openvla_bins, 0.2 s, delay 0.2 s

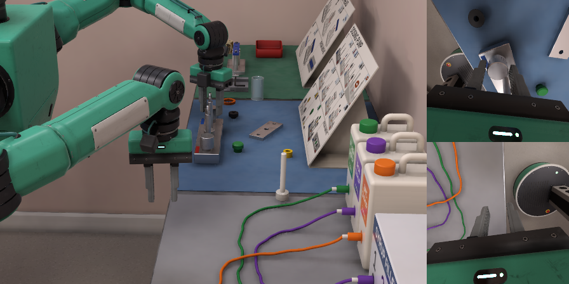R -93 96 1295, 1 91 41, -100 3 -4, 31. L -6 -92 1946, 0 92 40, 83 22 -52, 41. Base. Camera 760, 0 -92 -40

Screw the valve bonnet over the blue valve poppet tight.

128 128 128 128 128 128 71 128 128 128 128 46 92 96 128 128 128
